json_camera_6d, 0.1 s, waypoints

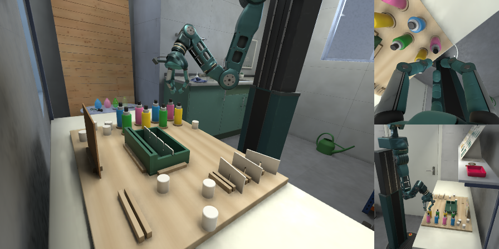R -51 -155 781, -5 93 38, 58 -28 76, 21, tips 0 -19 153, 16 9 152, -16 9 152. Base. Camera 1158, 8 -93 -35
{"arm": {"position": [-0.051, -0.155, 0.781], "rotation": [-0.813, -0.255, 0.524, 0.581, -0.280, 0.764], "gripper": 0.021, "thumb": [0.000, -0.019, 0.153], "index": [0.016, 0.009, 0.152], "middle": [-0.016, 0.009, 0.152]}, "base": [0.000, 0.000, 0.000]}

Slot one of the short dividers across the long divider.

{"arm": {"position": [-0.008, -0.103, 0.681], "rotation": [-0.992, -0.079, 0.100, 0.122, -0.367, 0.922], "gripper": 0.022, "thumb": [0.000, -0.019, 0.152], "index": [0.017, 0.010, 0.152], "middle": [-0.017, 0.010, 0.152]}, "base": [0.000, 0.000, 0.000]}
